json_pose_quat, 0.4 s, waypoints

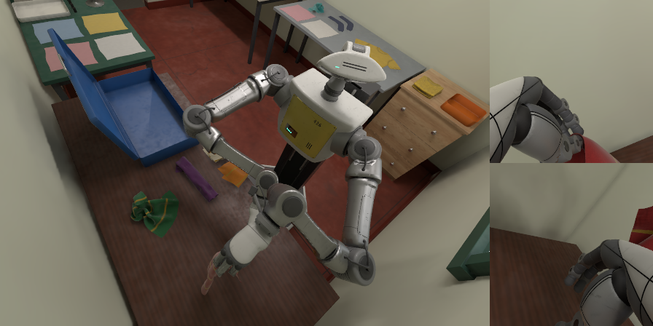R 545 185 952, 19 14 -97, 78 58 24, 49, tips 13 19 134, 26 84 135, 7 83 135, -11 43 71. L 711 189 1152, 42 2 -91, -90 -7 -42, 0, tips 18 -46 132, 25 -59 135, 6 -57 134, -11 -47 60. Base. Camera 789 230 1776, -44 -32 -84, -74 66 14
{"right": {"position": [0.545, 0.185, 0.952], "rotation": [0.054, 0.443, 0.888, 0.107], "gripper": 0.049, "thumb": [0.013, 0.019, 0.134], "index": [0.026, 0.084, 0.135], "middle": [0.007, 0.083, 0.135], "ring": [-0.011, 0.043, 0.071]}, "left": {"position": [0.711, 0.189, 1.152], "rotation": [0.157, -0.715, 0.665, -0.150], "gripper": 0.000, "thumb": [0.018, -0.046, 0.132], "index": [0.025, -0.059, 0.135], "middle": [0.006, -0.057, 0.134], "ring": [-0.011, -0.047, 0.060]}, "base": [0.000, 0.000, 0.000]}

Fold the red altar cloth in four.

{"right": {"position": [0.545, 0.184, 0.953], "rotation": [0.055, 0.443, 0.888, 0.110], "thumb": [0.014, 0.019, 0.134]}, "left": {"position": [0.711, 0.188, 1.153], "rotation": [0.157, -0.716, 0.664, -0.149], "thumb": [0.018, -0.052, 0.130], "index": [0.025, -0.057, 0.133], "middle": [0.006, -0.057, 0.133]}}
